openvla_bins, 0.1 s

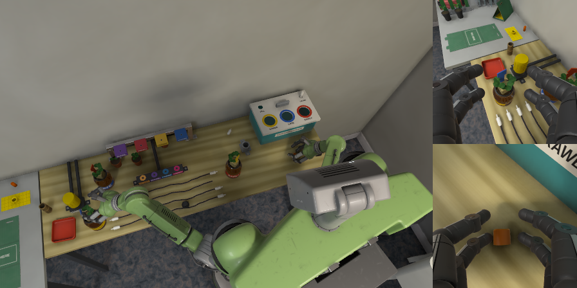R 396 43 1593, -53 17 83, 43 -79 44, 36, tips 19 -26 146, 18 26 147, -18 26 147, -18 -26 146. L -473 235 1185, -82 18 54, 11 -88 47, 57, tips 18 37 147, 18 -37 147, -18 -37 147, -18 37 147. Base. Camera 1446, 2 -47 -88

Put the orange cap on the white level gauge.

127 128 129 120 143 120 73 128 128 128 128 128 128 128 128 128 128 128 128 128 128 128 128 128 128 115 128 128 128 128 128 128 128 128 128 128 128 128 128 128 128
